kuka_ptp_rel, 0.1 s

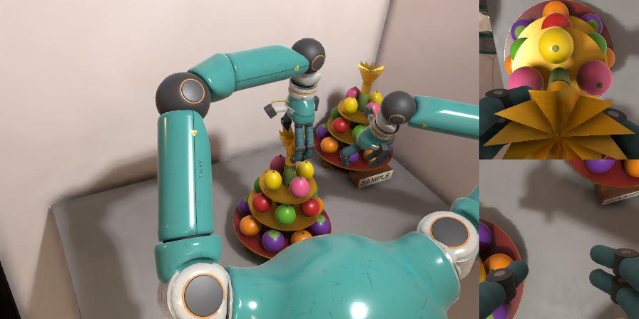R joints 123 98 -77 131 -88 81 -26, 466 -276 213, 39 -1 -92, -4 -100 0, 52, tips 0 -35 146, 12 34 147, -12 34 147. L joints 156 33 -98 78 -47 87 74, 445 -76 297, 0 0 -100, 100 5 0, 42, tips 0 30 145, 12 -29 146, -12 -29 146. Torso joints 387. Base. Camera -392 331 967, 75 -25 -61, -27 -96 6

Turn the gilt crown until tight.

R: PTP_REL {A1 0.00, A2 -0.04, A3 0.00, A4 -0.05, A5 0.00, A6 0.01, A7 -0.01}
R: GRIP(52.3)
L: PTP_REL {A1 -0.69, A2 -0.02, A3 1.19, A4 0.02, A5 -1.15, A6 0.79, A7 12.50}
